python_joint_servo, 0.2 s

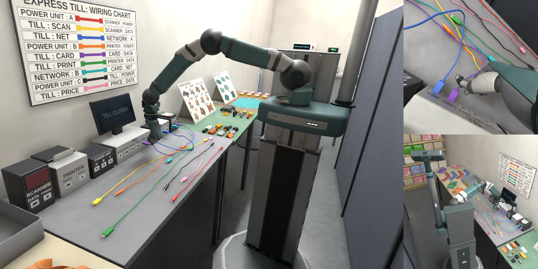R joints 71 66 72 41 -163, 241 -591 861, 3 -60 -80, -4 80 -60, 0, tips 54 53 113, 20 36 113, 5 37 70. Torso joints 752. Base. Camera 1053 212 1343, -79 -49 -36, -54 84 5
arm.servo_j([1.235, 1.158, 1.259, 0.723, -2.850])
arm.gripper.move(0.000)
arm.move_thumb(0.054, 0.053, 0.113)
arm.move_index(0.020, 0.036, 0.113)
arm.move_middle(0.005, 0.037, 0.070)
torso.move(0.752)
base.move(0.000, 0.000, 0.000)

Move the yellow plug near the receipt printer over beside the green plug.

arm.servo_j([1.232, 1.077, 1.364, 0.700, -2.830])
arm.move_index(0.020, 0.044, 0.119)
arm.move_middle(0.006, 0.037, 0.071)
